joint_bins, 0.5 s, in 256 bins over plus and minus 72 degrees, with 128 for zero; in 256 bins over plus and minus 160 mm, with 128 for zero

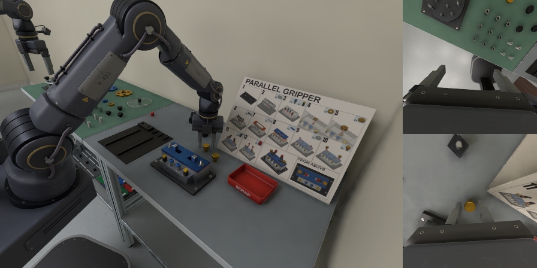R joints 24 35 -11 86 -14 49 -41, 455 -469 32, 0 0 -100, 28 -96 0, 37. L joints -1 12 -3 94 -20 74 3, 434 296 230, 0 0 -100, 0 -100 0, 110. Torso joints 528. Base. Camera -172 -666 494, 80 28 -53, 35 -94 4

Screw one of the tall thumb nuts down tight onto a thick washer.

128 128 128 128 128 128 128 1 128 128 128 128 128 128 128 255 128 128 128 128
